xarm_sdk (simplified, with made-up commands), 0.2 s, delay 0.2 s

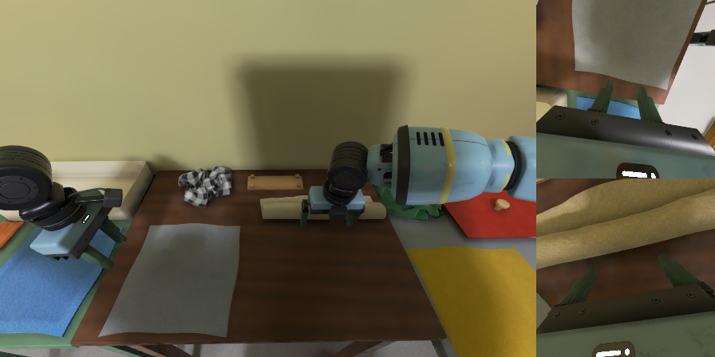R 510 -151 862, 9 -1 -100, 0 -100 1, 109. L 398 316 923, -1 -14 -99, -100 1 0, 42. Base. Head 0 45. Camera 186 0 1337, 71 0 -70, 0 -100 0
right.set_servo_cartesian([509.6, -151.1, 861.7, 179.6, -5.4, -0.2])
right.set_gripper_position(845)
left.set_servo_cartesian([398.4, 315.6, 922.7, 179.8, -7.8, -90.8])
left.set_gripper_position(326)
base.move(0.0, 0.0, 0.0)
head.move(0.0, 44.6)

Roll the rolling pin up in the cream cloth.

right.set_servo_cartesian([523.4, -150.5, 835.4, 179.7, -7.7, -0.3])
left.set_servo_cartesian([398.4, 315.4, 922.8, 179.8, -7.8, -90.8])
base.move(-0.1, -0.2, 0.0)
